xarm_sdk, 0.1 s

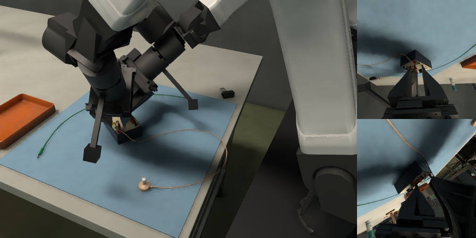R 478 205 45, 47 63 -62, -27 77 58, 0. L 463 253 53, 30 -49 -82, 86 51 1, 26. Camera 131 581 420, 39 -69 -61, -86 -51 3
right.set_servo_cartesian([477.6, 205.2, 45.3, 136.8, 32.1, 173.1])
right.set_gripper_position(0)
left.set_servo_cartesian([463.4, 253.4, 52.8, 179.2, 35.2, 119.9])
left.set_gripper_position(290)

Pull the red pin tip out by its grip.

left.set_servo_cartesian([463.4, 253.4, 52.9, 179.3, 35.1, 120.0])
left.set_gripper_position(241)
